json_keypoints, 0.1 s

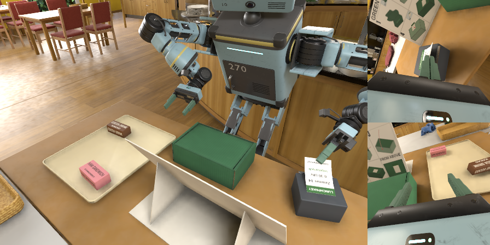R 511 -125 924, 93 0 -36, -1 -100 -2, 90. L 470 425 899, 85 -25 -46, -52 -24 -82, 0. Base. Camera 1167 446 1419, -65 -53 -54, -61 79 -3
{"right": {"points": [398.7, -124.3, 966.6, 511.5, -70.0, 925.0, 510.2, -179.7, 922.9]}, "left": {"points": [367.4, 454.8, 955.1, 464.4, 423.0, 891.2, 474.8, 427.8, 907.8]}, "base": [0.0, 0.0, 0.000]}

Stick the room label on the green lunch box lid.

{"right": {"points": [398.4, -124.2, 966.6, 511.2, -70.1, 925.0, 509.8, -179.8, 923.1]}, "left": {"points": [367.3, 454.2, 989.4, 464.6, 422.1, 926.1, 474.9, 427.0, 942.6]}, "base": [-0.1, 0.0, 0.000]}
